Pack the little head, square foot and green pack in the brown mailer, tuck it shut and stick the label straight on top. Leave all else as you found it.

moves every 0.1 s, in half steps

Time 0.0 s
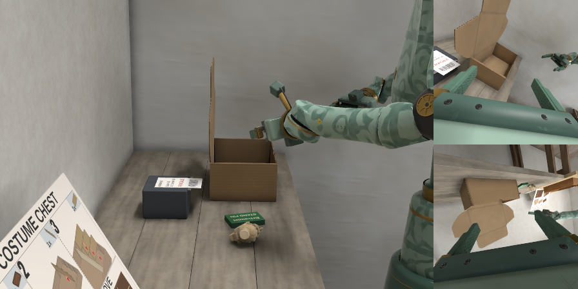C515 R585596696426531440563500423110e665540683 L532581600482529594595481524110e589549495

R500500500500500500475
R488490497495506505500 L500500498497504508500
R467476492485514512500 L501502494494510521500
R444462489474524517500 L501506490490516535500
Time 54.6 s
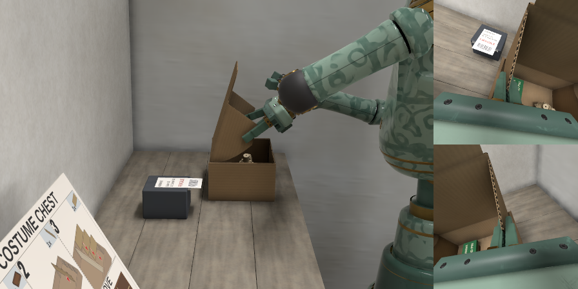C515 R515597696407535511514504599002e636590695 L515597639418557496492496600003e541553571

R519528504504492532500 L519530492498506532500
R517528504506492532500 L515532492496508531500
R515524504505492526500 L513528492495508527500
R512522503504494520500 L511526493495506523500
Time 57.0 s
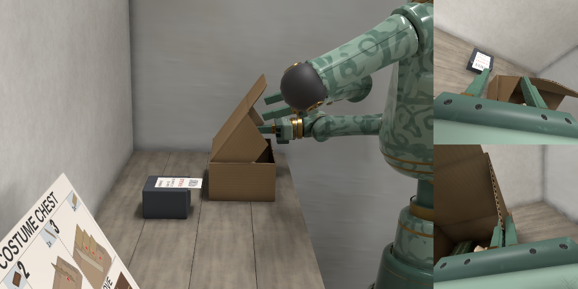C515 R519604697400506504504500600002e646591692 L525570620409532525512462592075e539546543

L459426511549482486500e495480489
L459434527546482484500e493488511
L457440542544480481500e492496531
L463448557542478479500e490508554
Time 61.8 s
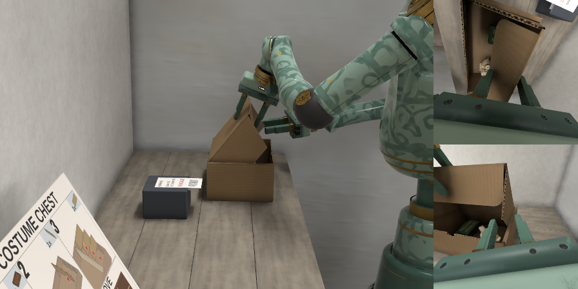C515 R533602698403509478477480595036e655581716 L517591659463590522408461502048e551564580

R572496497 L520524498500500520500
R562498497 L520528498501500524500
R542498499 L520532498501500524500
R520500500 L518532498501500524500
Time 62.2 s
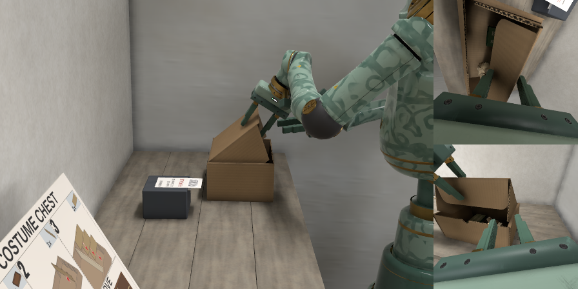C515 R544601698403509477475479595036e666577717 L521595659449583522415447502048e555569576

L518532498501500522500e510514487
L516530498500500514500
L514528498
L512522499499500490496
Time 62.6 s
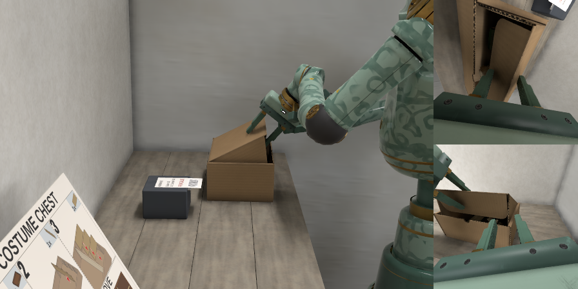C515 R545602698403509477475479595036e667577717 L524602659440577523421438502048e557572574

L510516499499500478510
L510510499500498468503
L510504499500498464500
L512502501498500464504
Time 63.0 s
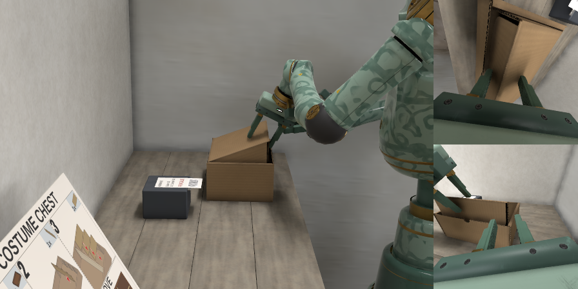C515 R545602698403509477475479595036e667577717 L527604659459589522409458502053e557572576

L512502501498502468517
L514504500499500474500
L516506498500500482515
L520512500
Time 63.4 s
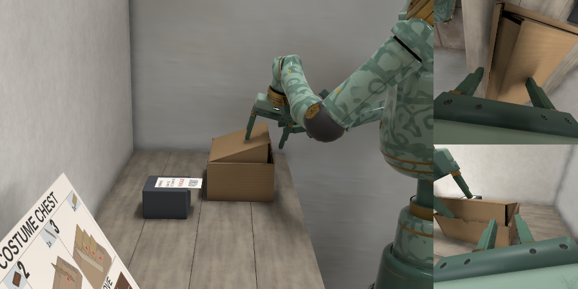C515 R544602698403509477475479595036e667577717 L530605659475594522404474503086e557571578

L520518500500500498507
L518526500500500504500
L514528498501500506500
L510528499501500508500
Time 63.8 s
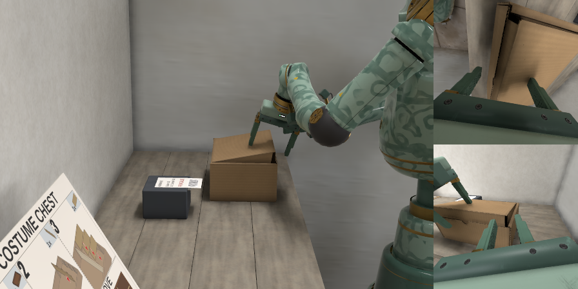C515 R544602698403509477475479595036e667577717 L533610659472593522404470503093e559573576

L506528499501500508500
L504526500501500506500
L502522498500500504500
L502518498
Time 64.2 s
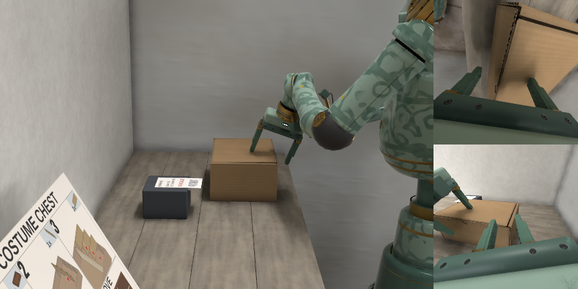C515 R545602698403509477475479595036e667577717 L533615659467592522406466503093e561575575

L500516500
L500510500
hold
hold
L502480500500500500500
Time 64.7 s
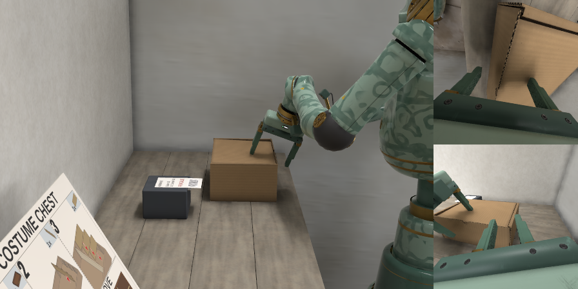C515 R545602698403509477475479595036e667577717 L533616659467592522406465502093e561575575

L500456498500500502500
L488434487501498512500
L478426470501498524460
L463432448502496530460
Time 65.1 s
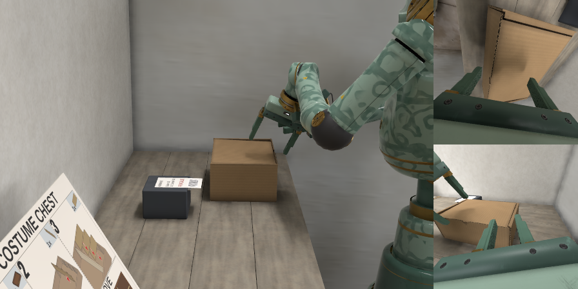C515 R545602698403508477475479595036e667577717 L531604656458588523410457502088e560574573

L453444431502496530460e480490436
L448458420500496530500e479486424
L446470416498494531500e484486419
L444484416496492533500e490486421
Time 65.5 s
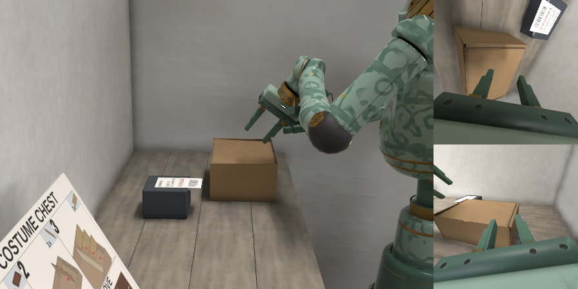C515 R545602698403509477475479595036e667577717 L522595642441578522420440499048e556572557

L442496416494492535500e492482420
L436510421491490539500e498482432
L433522428489488542500e502486447
L437534443489488540500e502492469
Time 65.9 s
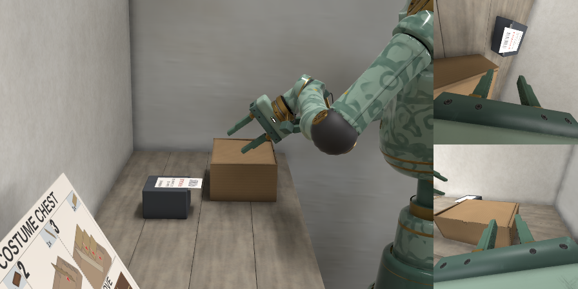C515 R545602698403509477475479595036e667577717 L507596622418556512443418498048e555568543

L442540457490490537500
L456534471491492529500
L472526481494494521500
L487514492497496510500
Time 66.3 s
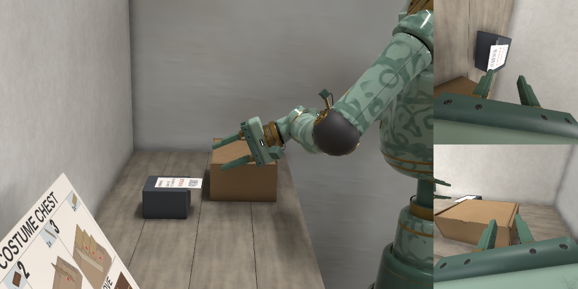C515 R544602698403509477475479595036e667577717 L497603615407537504463407501048e556569542

L496504498
hold
hold
L490518499
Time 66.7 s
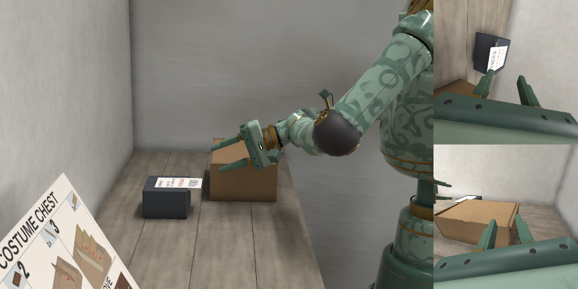C515 R545602698403509477475479595036e667577717 L496604615407536503464407501048e556569542

L478536499
L472546499
L470544500
L472534501
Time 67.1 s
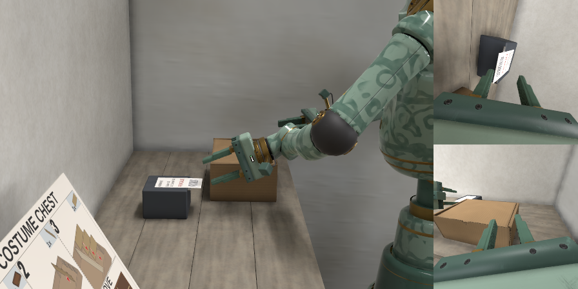C515 R544602698403509477475479595036e667577717 L490613615407536502464407501048e556569546

L474522501e488492514
L474512501e485490512
L474508501
L484502500
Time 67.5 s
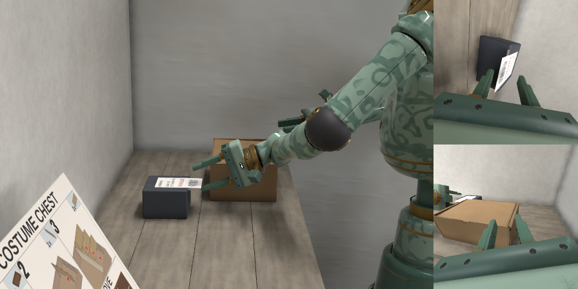C515 R544602698403509477475479595036e667577717 L484617616407536503464407501048e553568549

hold
L500498498
L500500498500500500460
L500500500500500500460
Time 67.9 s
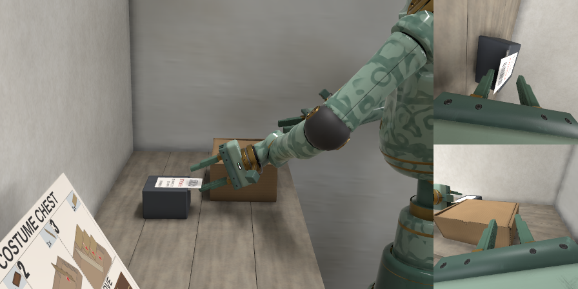C515 R545602698403509477475479595036e667577717 L484617615407536503464407501031e553568549

L502498500500500500469
L502498500
hold
hold
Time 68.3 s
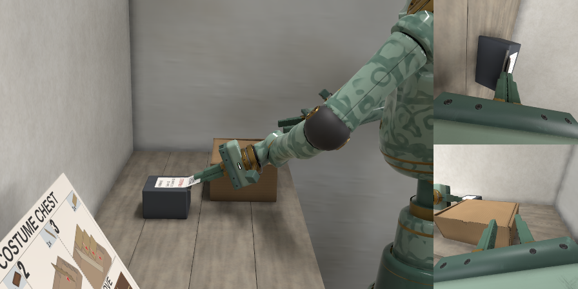C515 R545602698403509477475479595036e667577717 L484617615407536503464407501000e553568549

R483490510504506502464 L508480499
R460480521506514501500 L516458500
R439472530508520501500 L522446499
R426466537512524499500 L520444502500500498500
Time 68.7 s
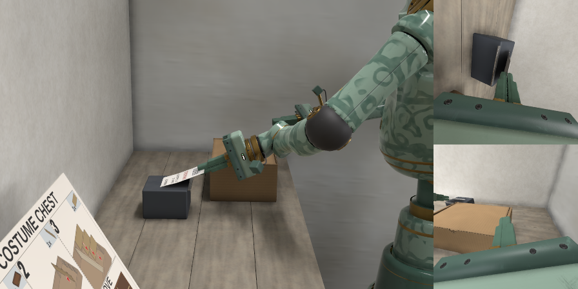C515 R537598702401508486484475595000e662580715 L487609615407536503464407501000e553567546

R414464543511526495500 L523440509501502490500e490484483
R411466545513526488500 L527436521502504480500
R412472539514522480500 L531432541503504471500
R411476533513518472500 L535432560502502469500
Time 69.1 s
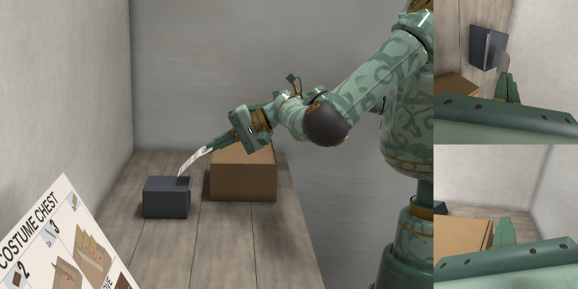C515 R517591710401517505499466594000e643581717 L492596620413549505451413501000e551564545

R418488522514510464500 L539438574501502472500
R427496509515502458500 L542444584501502474500e492506588
R443504495515492456500 L545456587499502478500e500506597
R454506487515484454500 L551466590500502482500e511508605
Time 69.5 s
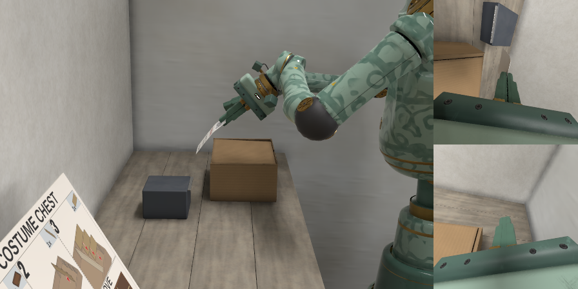C515 R501590712410543510490458590000e620572726 L501584637424565507435424501000e549566563

R469512480513478454500 L553482590499500488500e521508604
R479512472513472456500 L553494590497498490500e527504604
R490512467511464456500 L551506587495498493500e532498597
R498514466507460457500 L548514581495498495500e530492583
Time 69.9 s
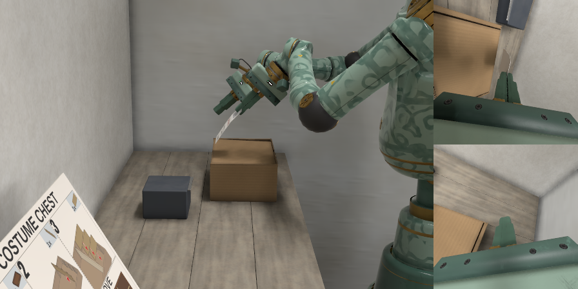C515 R495593707428569499458457580000e604560729 L512582657430571504429430503000e555566585

R508514463505454457500 L540516562498498496500
R515514458503448457500 L527512543500500496500
R523510455497444460500 L513506521
R530508450489440463500 L505502505
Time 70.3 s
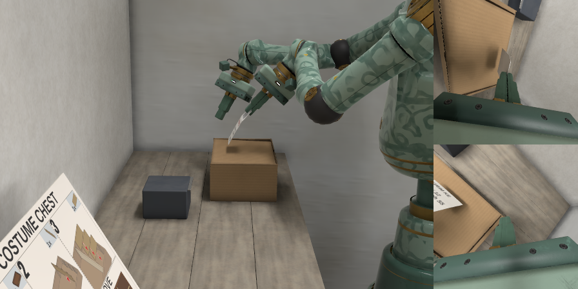C515 R498596698456588479421474555000e593551726 L518585667432573503427432503000e559565595

R538506447482438468500
R540504447477442473500
R533504456476456481500
R524502465478470489500
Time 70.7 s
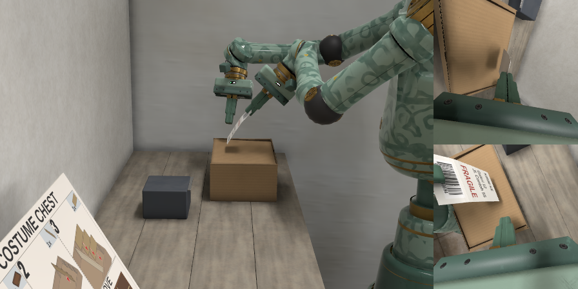C515 R505597689485589456403495523000e585548719 L519585667432573503427432503000e559565595

R514500480487484495500
hold
hold
hold
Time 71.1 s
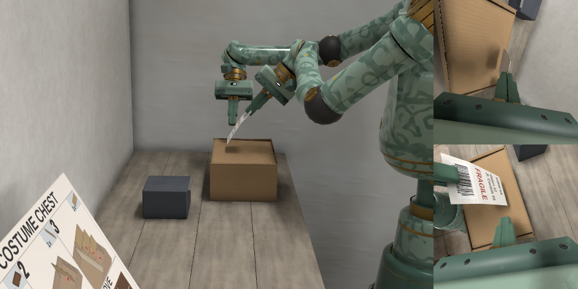C515 R507598685493585448401500513000e584548717 L519585667432573503427432503000e559565595

L497520494
R500500496 L497540490
R498508480 L503548492500498500500
R495516460 L509548493
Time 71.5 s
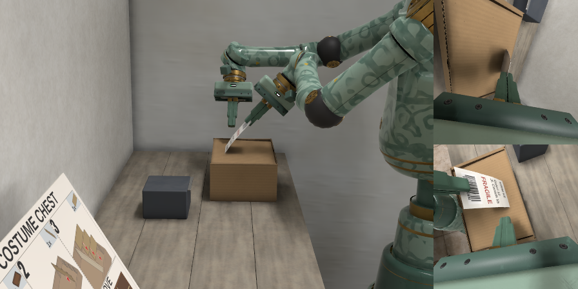C515 R507599683493585449401500513000e583548716 L519593665432573503427432503000e559566592

R494522446 L517546494
R491526441 L524542497
R493524444 L522540497e507508495
R495522456502500500500 L518538498e503504496
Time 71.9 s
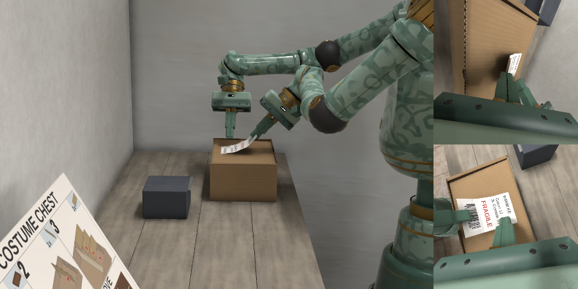C515 R505604671493586449401500513000e581551709 L523603665432573503427432503000e561569590

R497522462 L510534499
R498522468 L506528499
R500524480 L504516500
R501522488
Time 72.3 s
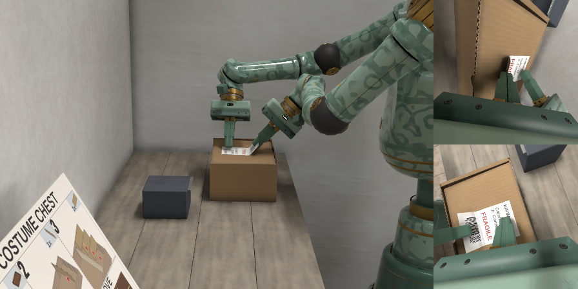C515 R505610665494586449401500513000e579552704 L524608665432573503427432502000e562570590

hold
R502504498
hold
hold
L502498500500500500513
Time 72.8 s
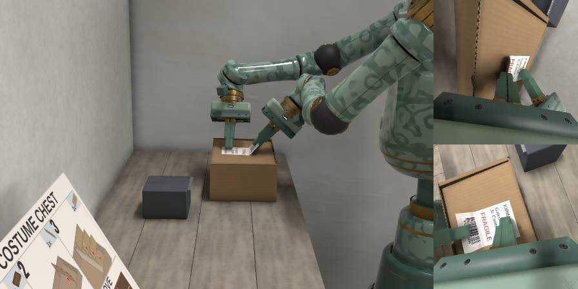C515 R505610665493586449401500513000e579553703 L524608665432573502427432503000e562570590

L504496500
L516494500
L530492500
L546490500
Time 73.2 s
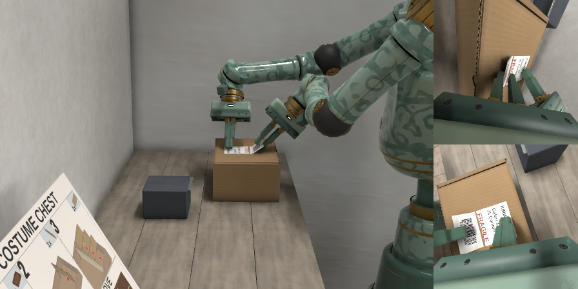C515 R505609664494586449401500513000e579553703 L527607664431573502427431503013e563571590

L556488495500500500540
L547488470500500500500
L531488444
R504494498 L529488426e519534437
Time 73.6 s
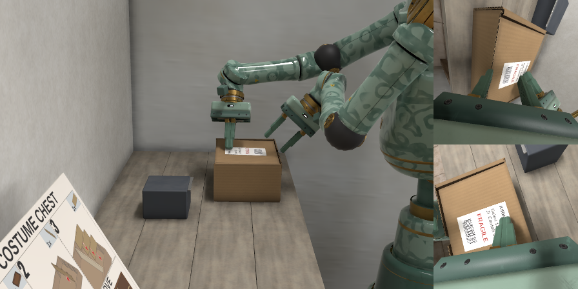C515 R505610664493586449401500513000e579553703 L537604656432573503427432502050e569578585

R511484493 L529486424
R535486494 L528486428
R556498497 L525488439
R546514498 L518492451
